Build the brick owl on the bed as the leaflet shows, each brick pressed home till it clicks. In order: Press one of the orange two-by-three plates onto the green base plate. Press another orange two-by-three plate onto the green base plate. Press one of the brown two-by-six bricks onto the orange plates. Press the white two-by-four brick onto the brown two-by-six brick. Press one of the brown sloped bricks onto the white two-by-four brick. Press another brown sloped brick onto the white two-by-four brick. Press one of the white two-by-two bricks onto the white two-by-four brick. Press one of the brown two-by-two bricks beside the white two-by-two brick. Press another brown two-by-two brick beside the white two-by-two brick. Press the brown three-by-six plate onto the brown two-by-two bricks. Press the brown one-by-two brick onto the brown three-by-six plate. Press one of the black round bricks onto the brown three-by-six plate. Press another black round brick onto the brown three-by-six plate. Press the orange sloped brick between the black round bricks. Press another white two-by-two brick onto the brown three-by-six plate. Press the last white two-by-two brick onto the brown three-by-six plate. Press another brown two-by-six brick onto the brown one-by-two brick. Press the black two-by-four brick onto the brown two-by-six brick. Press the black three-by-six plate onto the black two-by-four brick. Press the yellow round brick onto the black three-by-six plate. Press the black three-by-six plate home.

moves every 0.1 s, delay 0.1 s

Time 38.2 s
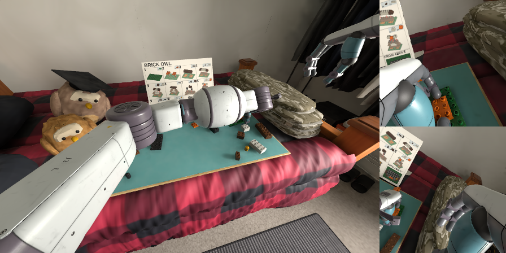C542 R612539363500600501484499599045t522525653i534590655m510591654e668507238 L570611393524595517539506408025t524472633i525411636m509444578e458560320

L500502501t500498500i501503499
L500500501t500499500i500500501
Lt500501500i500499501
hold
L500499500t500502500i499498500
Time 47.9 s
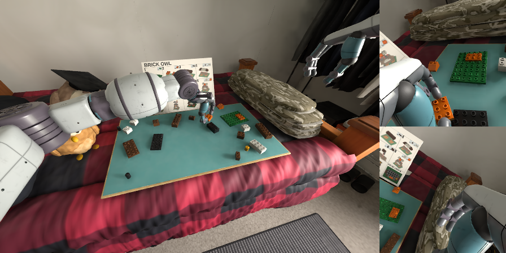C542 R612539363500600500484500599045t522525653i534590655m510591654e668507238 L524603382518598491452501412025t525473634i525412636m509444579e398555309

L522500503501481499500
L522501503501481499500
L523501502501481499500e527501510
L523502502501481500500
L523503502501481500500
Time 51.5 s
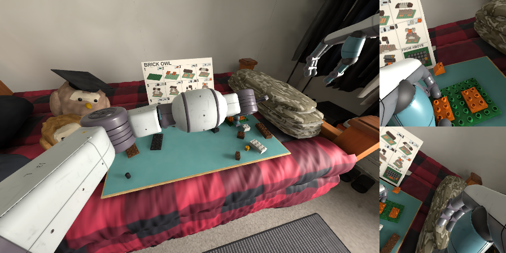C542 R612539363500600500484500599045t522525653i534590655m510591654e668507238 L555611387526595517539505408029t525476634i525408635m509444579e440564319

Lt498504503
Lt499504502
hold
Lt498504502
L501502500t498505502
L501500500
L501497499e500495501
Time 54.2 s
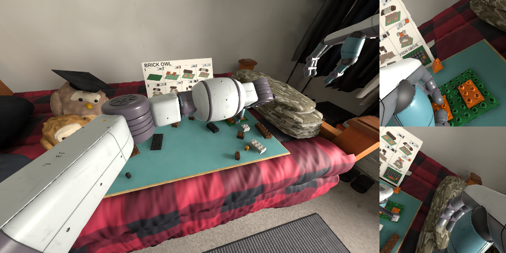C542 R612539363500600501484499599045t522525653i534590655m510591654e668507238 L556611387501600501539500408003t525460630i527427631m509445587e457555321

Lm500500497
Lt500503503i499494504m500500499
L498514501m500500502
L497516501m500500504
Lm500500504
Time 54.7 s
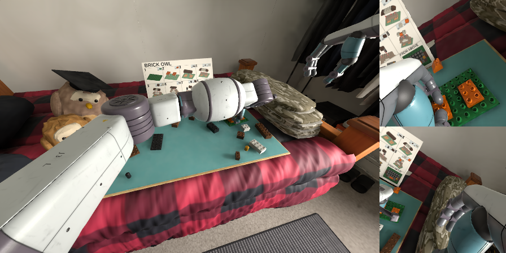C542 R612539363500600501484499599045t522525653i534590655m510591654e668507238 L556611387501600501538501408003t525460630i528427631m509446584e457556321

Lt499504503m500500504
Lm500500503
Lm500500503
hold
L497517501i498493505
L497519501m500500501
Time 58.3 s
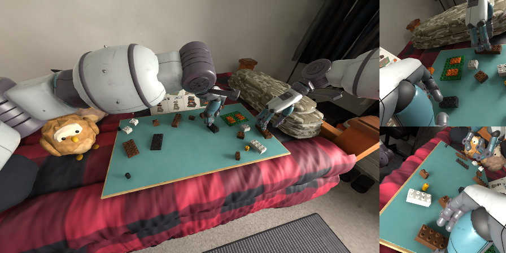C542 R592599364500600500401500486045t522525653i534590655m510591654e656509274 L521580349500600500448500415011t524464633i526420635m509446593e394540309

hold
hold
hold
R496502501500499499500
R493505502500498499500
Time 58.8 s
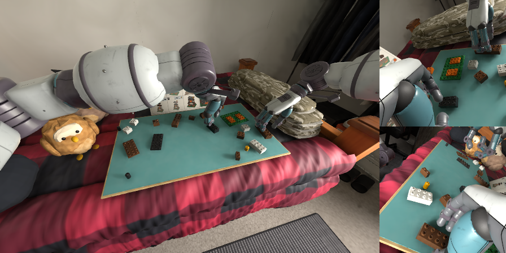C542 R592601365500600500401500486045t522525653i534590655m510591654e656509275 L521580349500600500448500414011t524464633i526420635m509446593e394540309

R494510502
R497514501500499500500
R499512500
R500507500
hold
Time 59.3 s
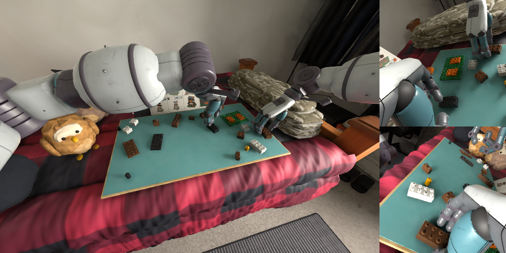C542 R590606365501600500401501483045t522525653i534590655m510591654e654509279 L521580349500600500448499414011t524464633i526420635m509446593e394540309

R500501500
Rt500502500i500497500m499498500
Rt500505500i500494500m499495500
Ri500494500
Rt500504500i500494500m500495500
Rt500503500i500494500m500495500
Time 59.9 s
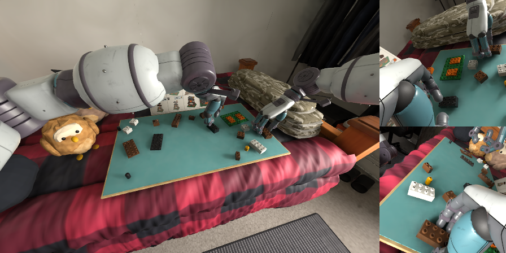C542 R590607365501600500401501484037t522529653i534585655m509587654e654510279 L521580349500600500448500414011t524464633i526420635m509446593e394540309

Rt500503500i500494500m500495500
Rt500504500i500494500m500495500
Rt500499500i500499499m500495500
Rm500495500
Rt501513497i499491498m500495498
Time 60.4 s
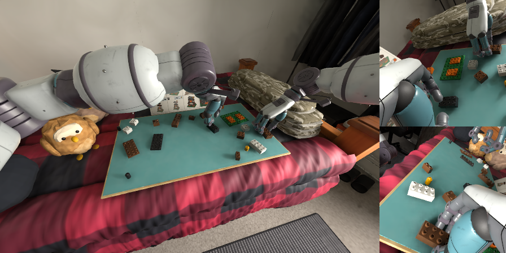C542 R590606365501600500401501484029t522531653i534580655m509580655e654510279 L521580349500600500448500414011t524464633i526420635m509446593e394540309

Rt502528492i498485496m500491495
Rt504539487i497481494m499486493
Rt504537487
Ri497480493m499485493
hold
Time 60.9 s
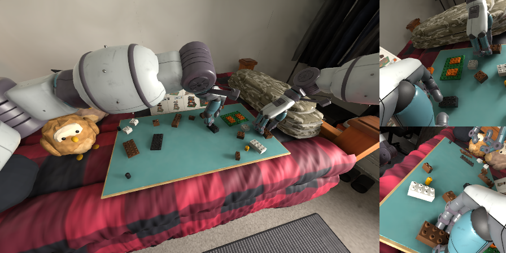C542 R590606365501600500401501484025t521533653i534578655m509579654e654510279 L521580349500600500448500414011t524464633i526420635m509446593e394540309

hold
hold
Lt500501501i500498502m500500501
Lt500508510i499488512m499499514
Lt501524519i502470520m498488539
Lt498541518i503458515m499453556
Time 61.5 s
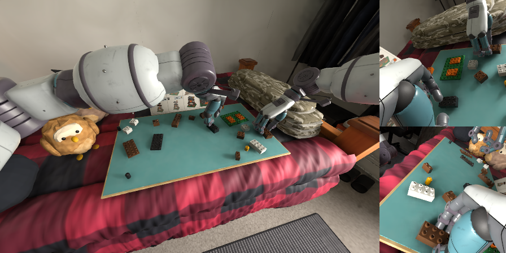C542 R590606365501600500401501484025t521533653i534578655m509579654e654510279 L521580349500600500448500414015t524466636i525416640m508446596e394540309

Lt499537509i506465505m501428545
Lt498525500i507482499m502437522
Lt498511498i505494499m502469503
Lt498506498m501489499
hold
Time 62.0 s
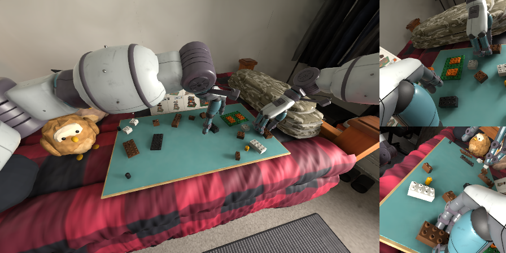C542 R590606365501600500401501484025t521533653i534578655m509579654e654510279 L521580349500600500448499414119t522511653i533371654m509374655e394540309

hold
R499496500500499500500 Lt500493501i500502500m500504500
R498491501500497500500 Lt500489501i500506500m500508500
R496488504500493500500 Lt500487501i501508500m500511500
R494488506500489500500e487490516 Lt500489500i501508499m500511500
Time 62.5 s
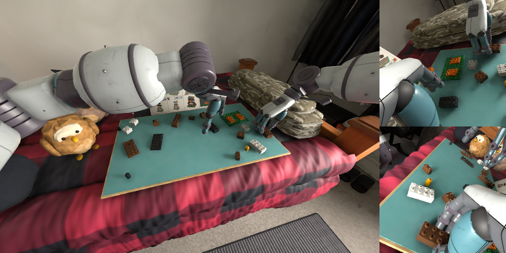C542 R590605365501600500402500482025t521533653i534578655m509579654e653509279 L521580349500600500448500414112t521508653i533376656m509374654e394540309

R492489508500485500500 Lt500489500i500508499m500511500
R491490510499483500500t506535488 Lt500489501i500509500m500511501
R490493510499481499500 Lt500489500i500510500m500511500
R489494510500481500500 Lt500489500i500510500m500512500
R489495509500482500500 Lt500490500i500511500m500512500
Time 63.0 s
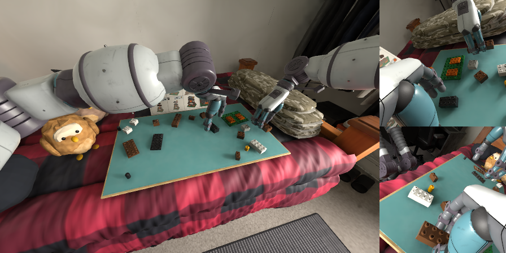C542 R585599370500600500411500455025t522533653i534578655m509579654e645504290 L521580349500600500448499414079t521490653i534391655m509392655e394540309

R491496509499482499500 Lt500490500i500511500m500511500
R490497510499482499500 Lt500491500i500511500m500506500
R490498510500481500500 Lt500498500i500505500m500505500
R490498510500481500500 Lt500499500i500505500m500504500
R490498509500482499500 Lt500502500i500501500m501500500
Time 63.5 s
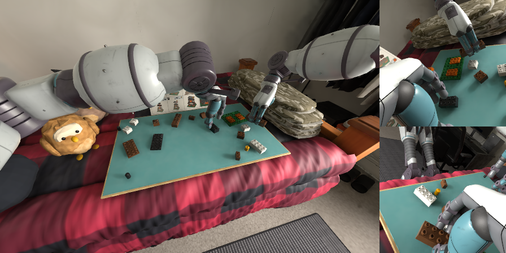C542 R580597375500600500432500427025t522533653i534578655m509579654e633503302 L521580349500600500448499414050t521477653i534406655m509406654e394540309

R490498509500482499500e481506519 Lt500492499i500505499m500503499
R490498510500482499500e482507517 Lt500499500i500501500m500501500
R490500510500482499500 Lt500499500i500501500m500501500
R490500509500481499500 Lt501490498i499506499m500506499
R490499509500481500500 Lt500500501i500500501m500500501
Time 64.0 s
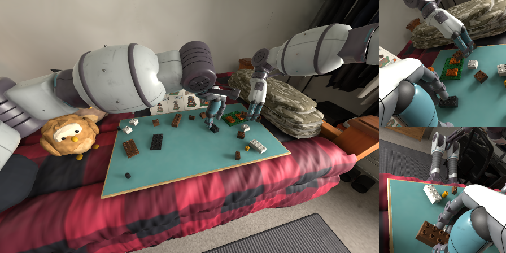C542 R575596380501600500460500408025t522533653i534578655m509579654e622505312 L521580349500600500448499414045t521475653i534409654m509409654e394540309

R490500509500482499500 Lt500501500i500499500m500499500
R490501510500482499500e481504513 Lm500497501
R490501510500482499500e486510511
R489503509500481499500 Lt500501500
R490503509500481500500
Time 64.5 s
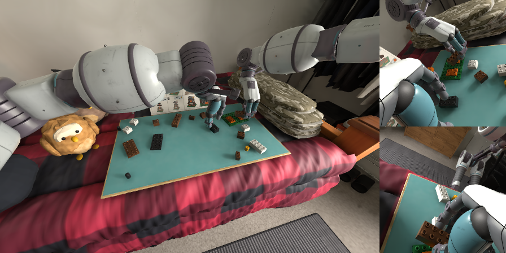C542 R569596385501600500494500400025t522533653i534578655m509579654e612507319 L521580349500600500448500414044t521474653i533410654m509409655e394540309

R489503510500482500500
R490504509501483499500
R491505508501484499500i497479492m499486494
R493506506500487500500
R495507504500491500500
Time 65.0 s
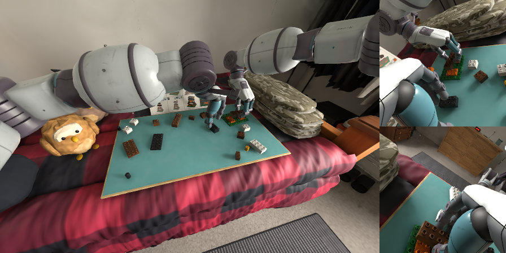C542 R564598390501600501527500404025t522533653i534578655m509579654e603508325 L521580349500600500448499414045t521475653i533410654m509409655e394540309

R498507503501495499500
R499504502
R499501500500499500500
hold
R500500500
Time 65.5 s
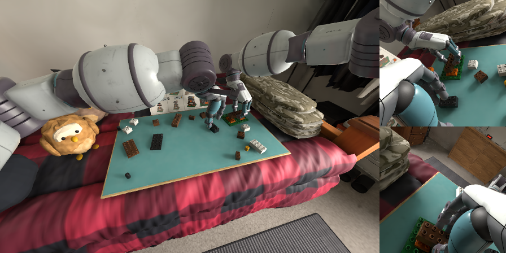C542 R563601391501600501536500407025t522533653i535578655m509579654e600509326 L521580349500600500448500414045t521475653i533410654m509409655e394540309

hold
R497500501501500499500
R493501502501500498500e496505503
R494503502e499510503 Le501501500
R498506501e503511501
R501506500
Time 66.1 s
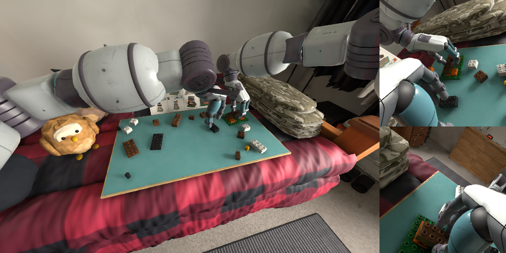C542 R561601392503600501537500407025t522533653i535578655m509579654e600511327 L521580349500600500448499414045t521475653i533410654m509409655e394540309

R501506499 L500500500
hold
R500504500
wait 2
R500506500
R500508500
R500510500
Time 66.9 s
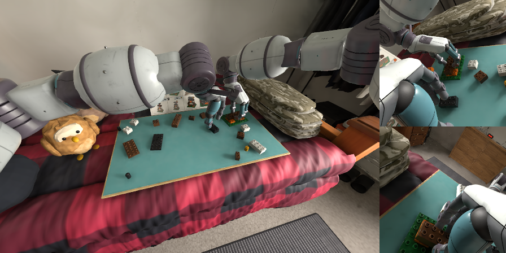C542 R561603392503600502537501407025t522533653i535578655m509579654e600514327 L521580349500600500448500414045t521475653i533410654m509409655e394541309

R500512500t506536487m499486495
R500514500t503536488i496481494m499485494
R500516500
R500517500
R500519500
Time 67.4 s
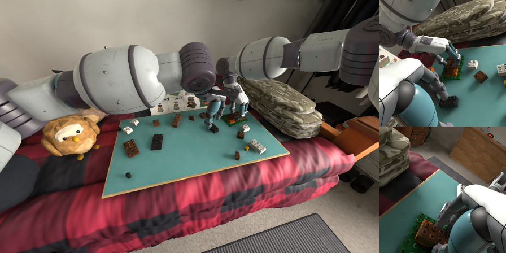C542 R561604393503600502536501407025t522533653i535577655m510579654e600514328 L521580350500600500448500414045t521475653i533410654m509409655e394541310

R500520500
hold
hold
R501522500
R501523500
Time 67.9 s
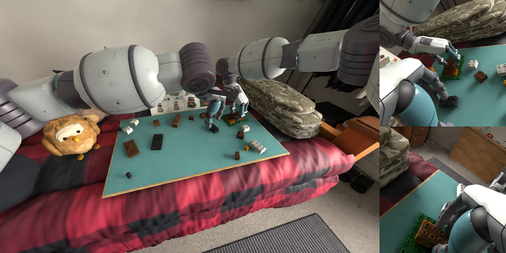C542 R561604393504600502536500407025t521532653i535577654m510578653e600514329 L521580350500600500448500414045t521475653i533410654m509409655e394541310

R501524500
hold
hold
R500520500
R501515500
R501511500
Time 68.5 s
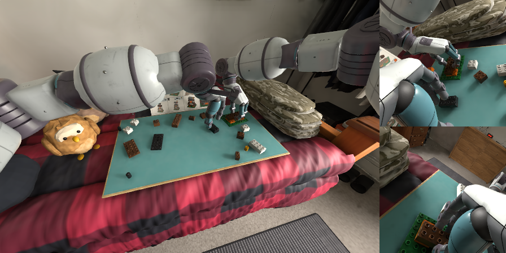C542 R561604393505600502536500407025t521532653i535577654m510578653e599514329 L521580350500600500448500414045t521475653i533410654m509409655e394541310

R501507500
R500503500
R500500500t503528492i497486496m499489496
R500499500t501510498i499495498m499496498
Rt500499500i500500499m500500499
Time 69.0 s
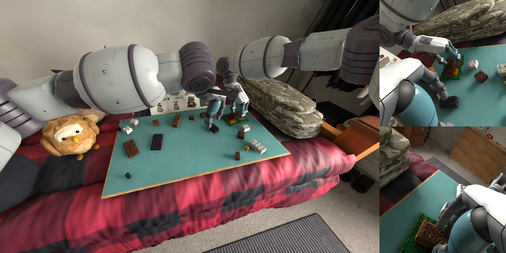C542 R561604392504600502536500407025t521532653i534578655m510579654e600513327 L521580349500600500448499414045t521475653i533410654m509409655e394540309

hold
Rt500499500i500501500m500501500
Rm500501500
Rt500498499i500503500m500503500
Rt500495499i500509500m500507500
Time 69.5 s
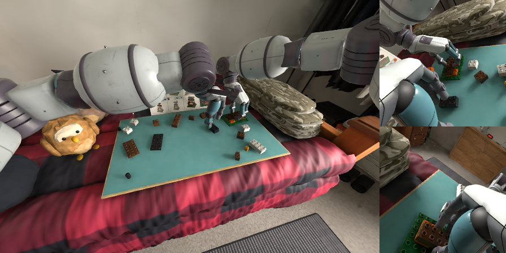C542 R561603392503600502537500407030t521529653i534580655m510581654e600513327 L521580349500600500448500414045t521475653i533410654m509409655e394540309

Rt501494500i500510500m500508501
Rt500498500i500507500
Rt500501501
Ri499500500
Rt500502500m499500500
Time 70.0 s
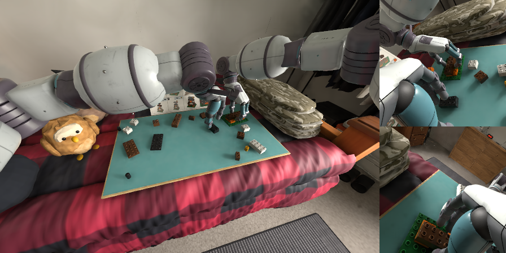C542 R561603392503600502537500407043t521525653i534589655m510589655e600513327 L521580349500600500448500414045t521475653i533410654m509409655e394540309

R500499500
R500498500
R500495500
R500491501
R499486504
R497484509499500501500
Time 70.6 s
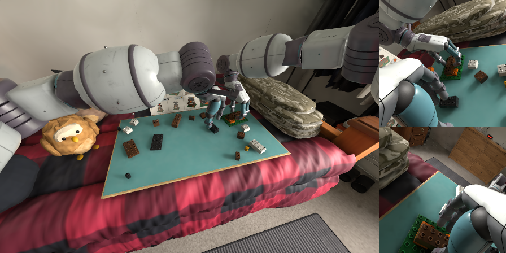C542 R561601392503600502537500407041t521527653i533589655m509589655e600512327 L521580349500600500448500414045t521475653i533410654m509409655e394540309

R495489515499500502500
R494497518e490517508 Le499500500
R495503515500500501500e495523506
R498507509500500501500e499521504
R499506504
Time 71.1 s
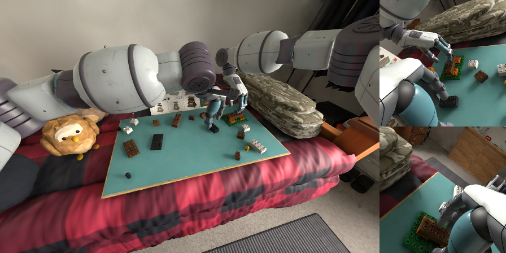C542 R559597399501600500536500407041t521527653i533589655m509589655e596517330 L521580349500600500448500414045t521475653i533410654m509409655e394540309

R500507500
R500506500
R500508500
R500509500
R500512500
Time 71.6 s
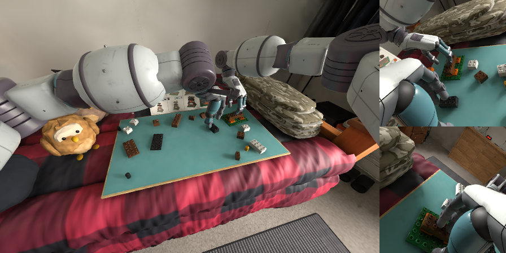C542 R558599400500600500537500407040t521527653i533588654m509588654e596520331 L521580349500600500448500414045t521475653i533410654m509409655e394540309

R499515501
R499517501i501504501
R499519501m500502502e503512501
R499522501i501505501m500502503e504511500
R500522501i501506501e505508499
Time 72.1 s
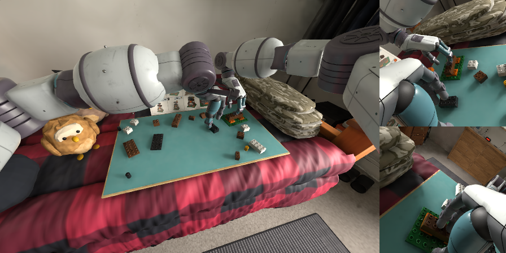C542 R558600400501600499537499407039t521527653i534586654m509588652e595522332 L521580350500600500448500414045t521475653i533410654m509409655e394540310

Ri501507501m500503504
Ri501508501
Rm500504505
R500521501i500509502 L502502503
R500515501i500510502 L506502502500502500500
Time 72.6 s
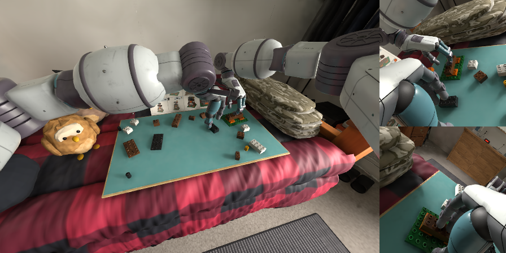C542 R558600400501600497537497407039t521527653i534585654m510587652e594523332 L521580350500600500448500414045t521475653i533410654m509409655e394540310

R500509501m499505506 L513503500500504500500
R500503501i500511501 L524505497500507500500e516500508
R500498500 L535508494500510500500e523502511
R500497500 L544512492500512500500e530506513
R500495499t500499500i500502500m500504500 L549515491500513499500e537510514
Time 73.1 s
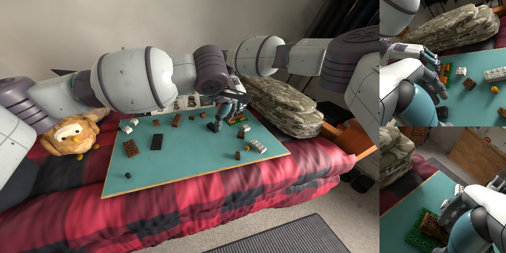C542 R558598400500600499537499407045t521527653i534595655m509590658e595521330 L533582347500600500438500421045t521475653i533410654m509409655e401541312

R501490499501501500500t500498500i500496499m500504499 L550517490500514499500e539512513
R504485497500503500500i500495499m500500497 L550519489500514499500e538513511
R508480494500508500500i500496500m500498497 L549520490501514499500e539513509
R514477489500513500500 L547521490501514499500e538514507
R518477486500517501500 L541520491500512499500e533514505
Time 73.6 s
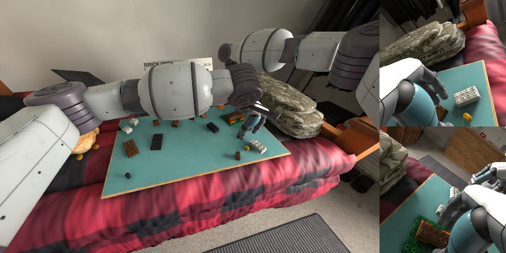C542 R561591398501600500529500404046t521525653i534592655m509592655e599518329 L560592341500600500420500440045t521475653i533410654m509409655e422546319

R519480484500519501500 L532520493500509499500e526513503
R519484483500520500500 L520516496500506499500
R519484484499520500500 L510512498
R520485484499519501500 L503507499
R520487484499519501500
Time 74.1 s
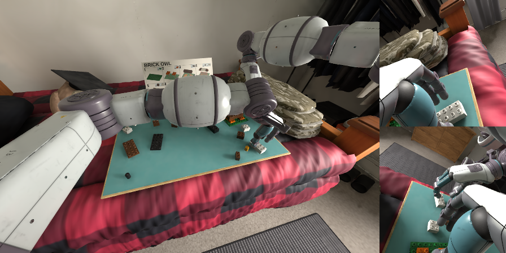C542 R571581389501600501494501400045t521525653i534591655m509591655e614513320 L573600339500600500413500450045t521475653i533410654m509409655e434552321

R520488484500519500500
R520489484500519500500
R520489484499520501500
R520490484499520501500
R520490484500519501500
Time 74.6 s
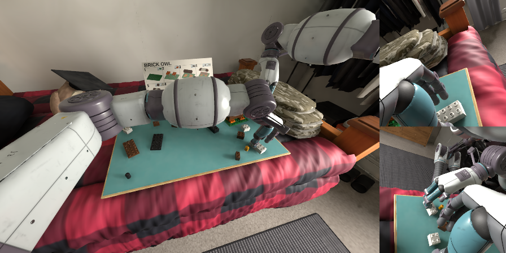C542 R581574381501600501458501409045t521525653i534591655m509591655e630512308 L573600339501600500413501450045t521475653i533410654m509409655e434552320

R520490484500519501500
R520490484499519500500
R520491484499519500500
R520491484500519501500
R520492483500519501500
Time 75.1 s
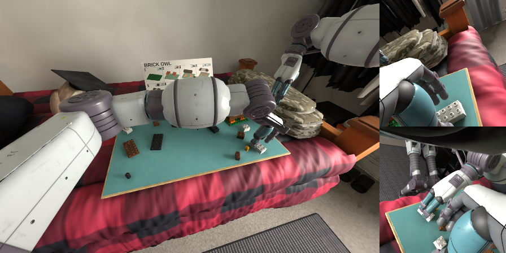C542 R592569372501600500429501430045t521525653i534591655m509591655e645513293 L573600339501600500413501450045t521475653i533410654m509409655e434552320

R520492483500519501500 L501500500
R520492484500519500500
R520492484500519500500
R519492484500519501500
R519492484500519501500
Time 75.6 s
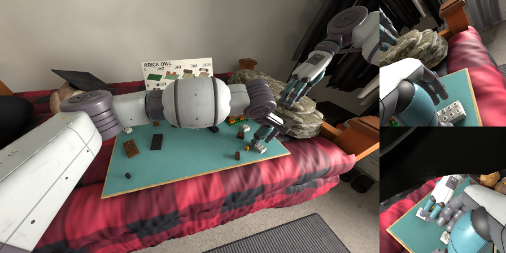C542 R603564363501600500409501459045t521525653i534591655m509591655e658517275 L573600339501600500413501450045t521475653i533410654m509409655e434552320

R520492484500519500500
R520493484500519500500
R520493484500519501500
R520493484500519501500
R520494484500519500500
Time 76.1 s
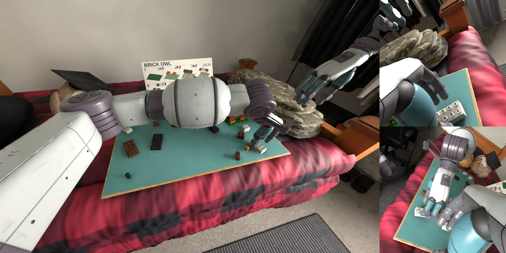C542 R614560354500600500400500494045t521525653i534591655m509591655e667526257 L573600339501600500413501450045t521475653i533410654m509409655e434552320

R519495484499519500500
R519495484500519500500
R517495486500517500500
R514497489500513500500
R509499493500509500500
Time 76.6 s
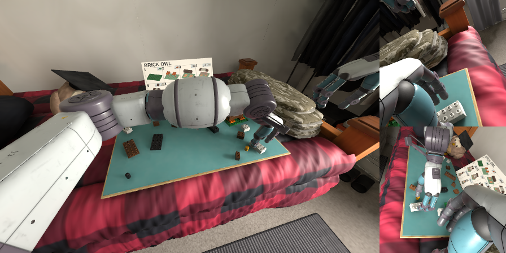C542 R624557346500600500404500528045t521525653i534591655m509591655e671538241 L573600339501600500413500450045t521475653i533410654m509409655e434552321

R505500496500506500500
R503500498
hold
hold
hold
L502502501500501500500
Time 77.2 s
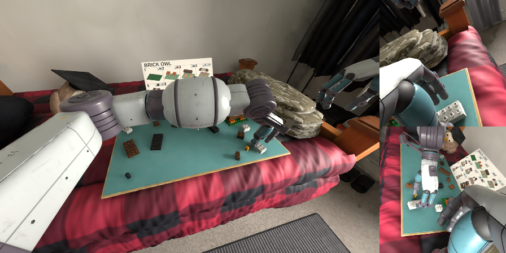C542 R626557344500600500406500535045t521525653i534591655m509591655e672542237 L573600339501600500413500450045t521475653i533410654m509409655e434552320

L504504501500502501500
L504509501
L503513501500501500500
L501514501
L500511500
